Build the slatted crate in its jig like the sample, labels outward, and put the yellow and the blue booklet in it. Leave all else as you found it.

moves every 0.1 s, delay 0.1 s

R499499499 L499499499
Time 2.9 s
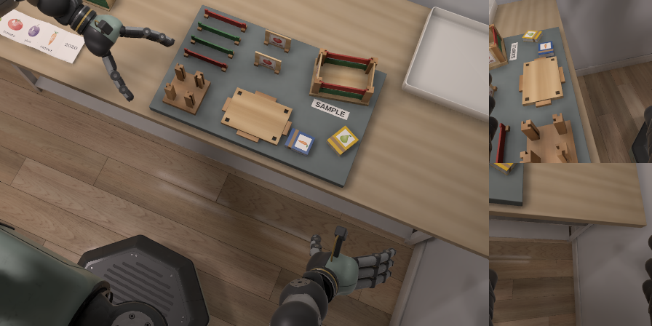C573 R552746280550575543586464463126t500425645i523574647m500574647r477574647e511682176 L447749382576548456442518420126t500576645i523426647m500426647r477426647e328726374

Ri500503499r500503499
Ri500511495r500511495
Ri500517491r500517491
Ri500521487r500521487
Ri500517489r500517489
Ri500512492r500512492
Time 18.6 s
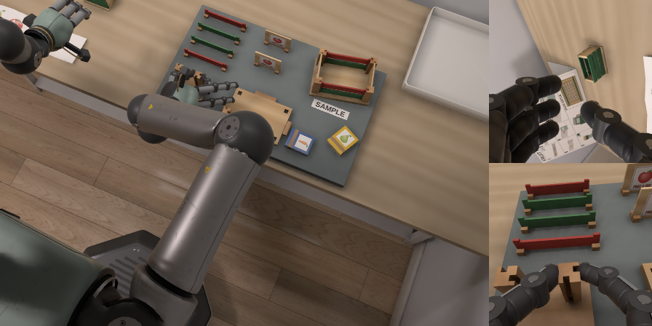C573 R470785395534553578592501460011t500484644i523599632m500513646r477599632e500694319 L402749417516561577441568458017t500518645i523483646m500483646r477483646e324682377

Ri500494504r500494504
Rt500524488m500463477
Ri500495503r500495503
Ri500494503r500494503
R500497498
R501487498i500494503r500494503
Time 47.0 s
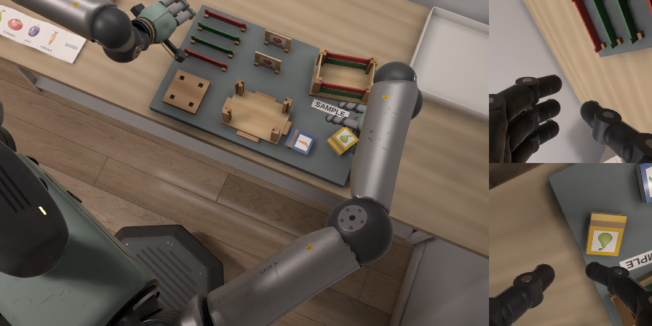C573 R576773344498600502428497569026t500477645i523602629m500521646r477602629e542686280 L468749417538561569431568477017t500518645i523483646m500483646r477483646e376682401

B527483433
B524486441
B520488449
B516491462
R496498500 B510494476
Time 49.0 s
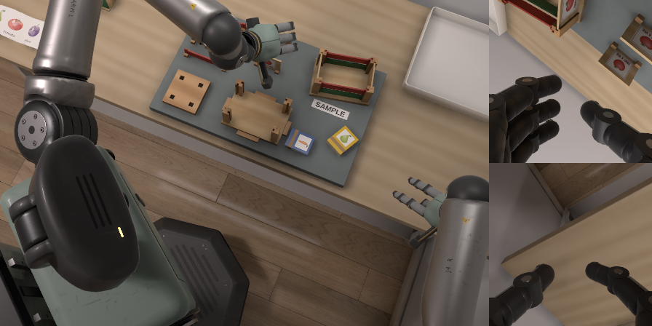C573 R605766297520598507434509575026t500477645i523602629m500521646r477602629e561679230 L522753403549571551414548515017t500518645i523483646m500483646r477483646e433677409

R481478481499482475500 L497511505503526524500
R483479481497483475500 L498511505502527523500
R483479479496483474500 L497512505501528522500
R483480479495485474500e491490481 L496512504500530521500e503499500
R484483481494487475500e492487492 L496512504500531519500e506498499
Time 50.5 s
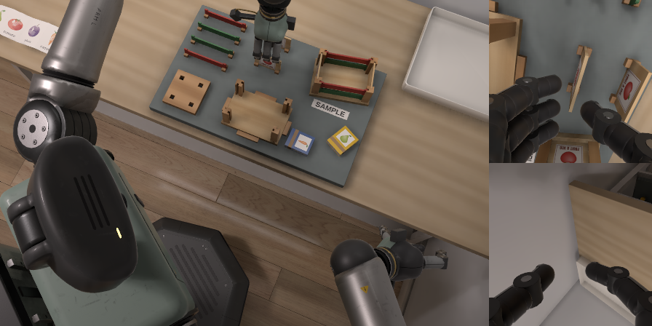C573 R592750281576561520436568536026t500477645i523602629m500521646r477602629e554668206 L517776410499600494528506596017t500518645i523483646m500483646r477483646e445680406

L498508501497509501500
L498502500
hold
hold
hold
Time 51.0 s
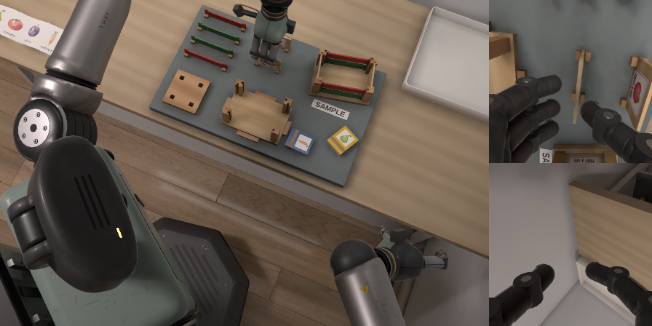C573 R592750281576561520436568536026t500477645i523602629m500521646r477602629e554668205 L516779411496599491539510591017t500518645i523483646m500483646r477483646e449682405

hold
hold
hold
L498500500
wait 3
L499509501501501500500
L499518503502501500500t500498500i500501500m500501500r500501500
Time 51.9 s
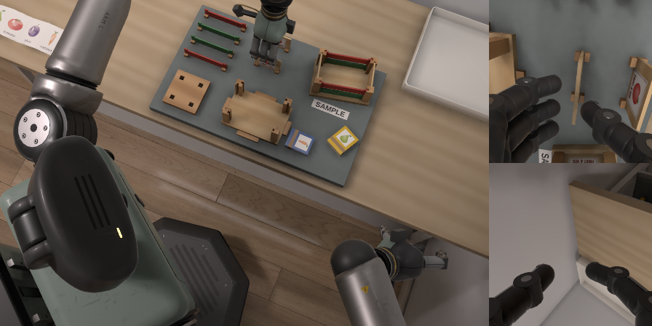C573 R592750281576561520436568536026t500477645i523602629m500521646r477602629e554668205 L516780411496600491540510591017t500518645i523483646m500483646r477483646e449682405

L499519502502500500500t500495500i500505500m500505500r500505500
L499516500
L499508500t500495500i500505500m500505500r500505500
Lt500495500i500505500m500505500r500505500
L499499499t500495500i500505500m500505500r500505500
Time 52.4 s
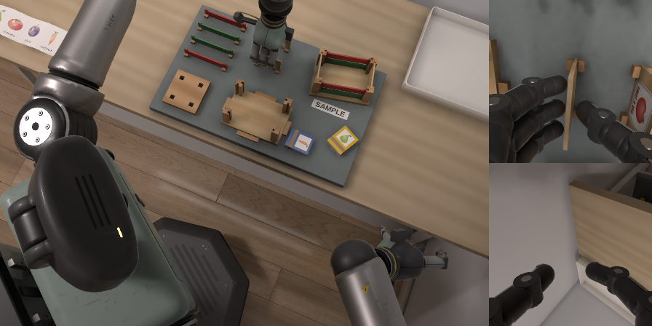C573 R592750281576561520436568536026t500477645i523602629m500521646r477602629e554668205 L516788412496600493540508591007t500513645i523488647m500488647r477488647e451686405

Lt500495500i500505500m500505500r500505500
Lt500497500i500505500m500505500r500505500
Lt500494498i500502499m500502499r500502499
L499498499t500484491i500507496m500507496r500507496
L499489499t500475485i500511494m500511494r500511494
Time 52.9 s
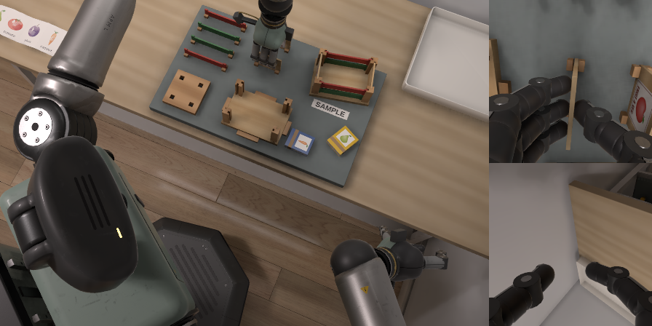C573 R592750281576561520436568536026t500477645i523602629m500521646r477602629e554668205 L516788412496600493540508591001t500510646i523492647m500492647r477492647e451686405

L498478498500502500500t500474484i500513493m500513493r500513493
L493471491501511500500i500514494m500514494r500514494
L488469484501522499500e490476497
L485474479501529499500
L483479477501532499500
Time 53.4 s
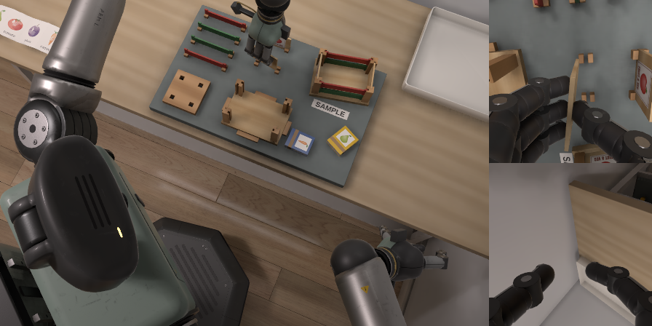C573 R592750281576561520436568536026t500477645i523602629m500521646r477602629e554668205 L513775408495600495559507580000t500508644i523493646m500493646r477493646e447678405

L482483477501534500500
L482485477500534500500
L482487476500534501500e493485496
L483488477500533501500e495485495
L483489477500533501500e495487495
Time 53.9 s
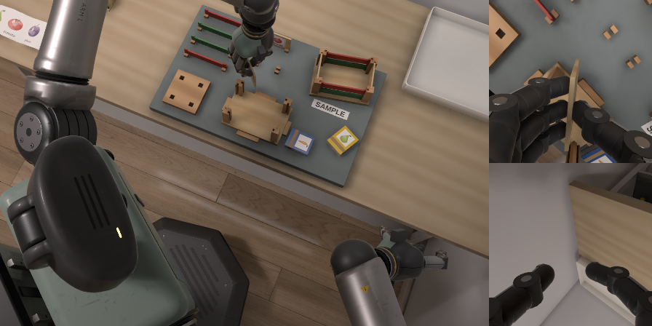C573 R592750281576561520436568536026t500477645i523602629m500521646r477602629e554668206 L503767395493600501596507528000t500508644i523493646m500493646r477493646e440669404

L482491477500533502500e495488495
L482494478500533502500e497490495
L483498479500530502500e499492496
L487505484499523502500
L492509490499515502500
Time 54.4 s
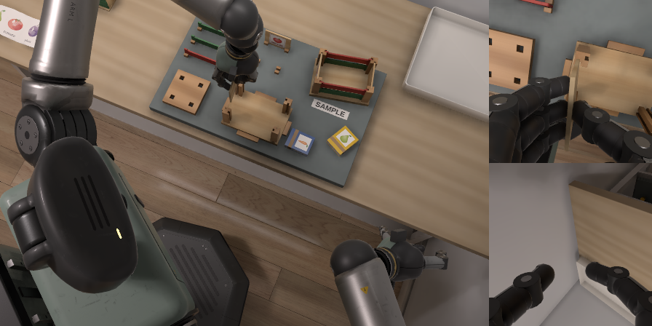C573 R592750281576561520436568536026t500477645i523602629m500521646r477602629e554668205 L494765384491599506595511470000t500508644i523493646m500493646r477493646e436663401

L496507495499507501500
hold
hold
hold
L500503501501499500500
L501507502
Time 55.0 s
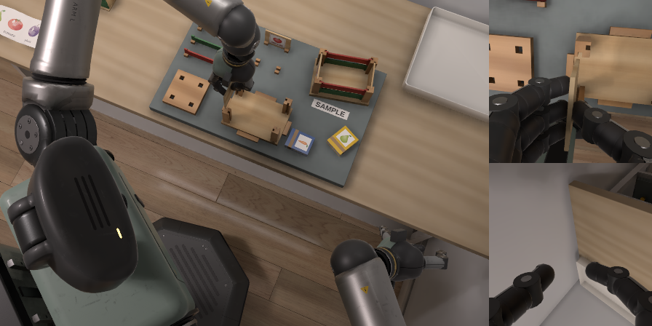C573 R592750281576561520436568536026t500477645i523602629m500521646r477602629e554668205 L493767382490599506591512460000t500508644i523493646m500493646r477493646e437663402

L501505501
hold
hold
hold
L499500500
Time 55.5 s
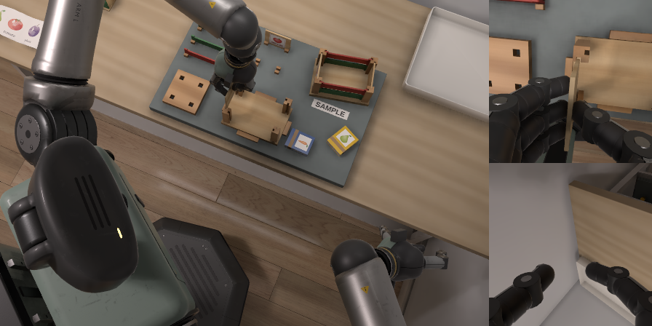C573 R592750281576561520436568536026t500477645i523602629m500521646r477602629e554668205 L493769383490599507591512461000t500508644i523493646m500493646r477493646e438664402

L499502500
L499504500
L499504499t500476486i500514493m500514493r500514493
L499502499
hold
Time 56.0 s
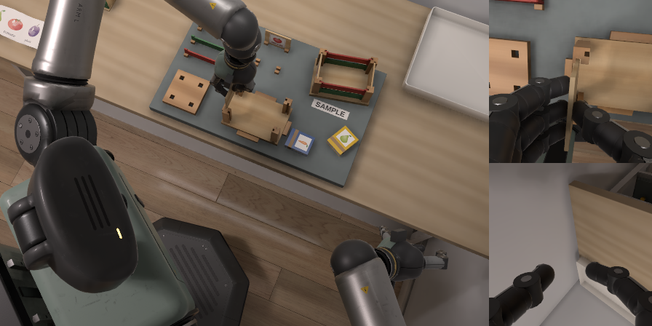C573 R592750281576561520436568536026t500477645i523602629m500521646r477602629e554668205 L493771383490599507591512461000t500508644i523493646m500493646r477493646e439665402

hold
L499511500
L499522500e510517505
L499526501e508523508
L499525501t500482490i500510495m500510495r500510495e508521506
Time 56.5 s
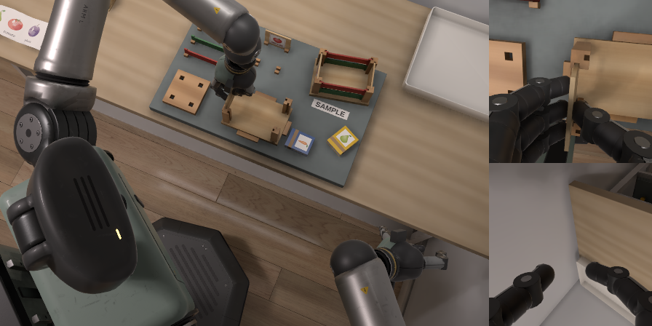C573 R592750281576561520436568536026t500477645i523602629m500521646r477602629e554668205 L493777383490599507591512461000t500508644i523493646m500493646r477493646e441669403

L499519500t500494498i500504499m500504499r500504499
L499512499t500501500i500499500m500499500r500499500
L499506499
Lr500499500
Lt500500499i500499500m500499500
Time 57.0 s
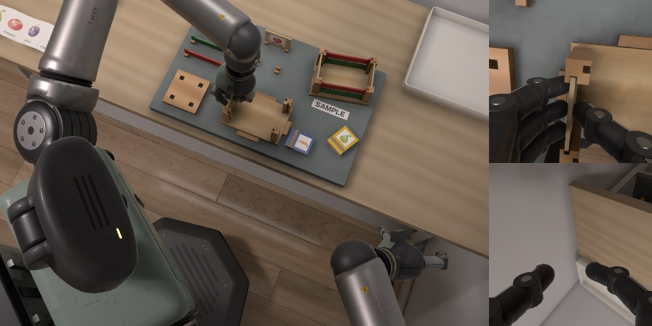C573 R592750281576561520436568536026t500477645i523602629m500521646r477602629e554668205 L493785383490599507591512461002t500511645i523491646m500491646r477491647e443675405

Lt500502500i500497500m500497500r500497500
Lt500507500i500493500m500493500r500493500
Lt500509500i500493500r500493500
Lt500506500i500495500r500495500
Lt500503500i500498500r500498500
L499497499
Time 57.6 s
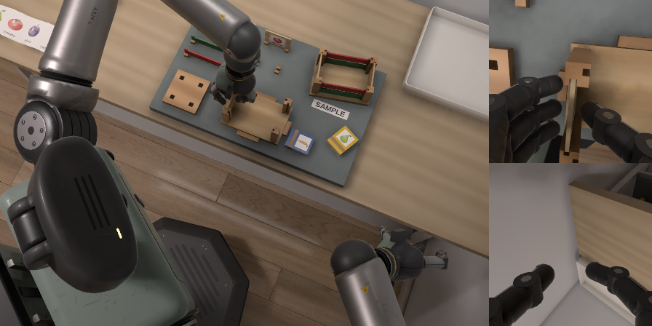C573 R592750281576561520436568536026t500477645i523602629m500521646r477602629e554668205 L493785383490599507591512461016t500518645i523484647m500484647r477484647e443675405

L499488499
L500478501501498500500
L505474508500490499500
L511476518500481498500
L518481528500473498500
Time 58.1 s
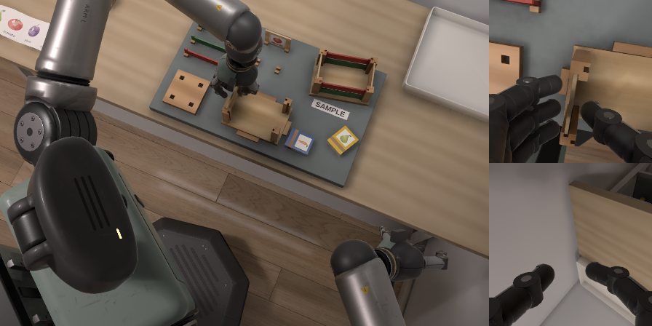C573 R592750281576561520436568536026t500477645i523602629m500521646r477602629e554668205 L495776386491599506595511471016t500518645i523484647m500484647r477484647e440672405

L521489533500469498500
L522494534500466498500e508504499
L521496535500465498500e511505499
L521497534500466499500e514508499
L521498534499466499500e518511498
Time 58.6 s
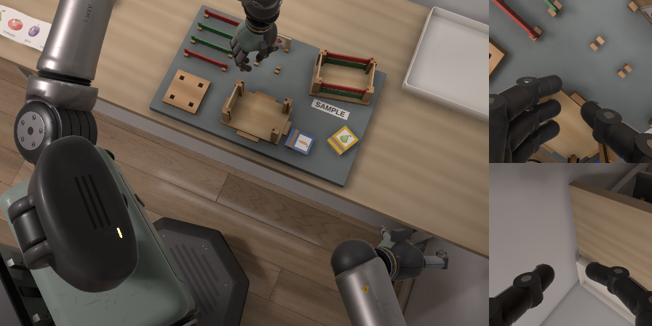C573 R592750281576561520436568536026t500477645i523602629m500521646r477602629e554668205 L507771404493600500595507532016t500518645i523484647m500484647r477484647e442673405

L521500533499466499500e521511496
L522501534500465500500
L521504534499466500500
L519508531499469500500
L514512524500477501500
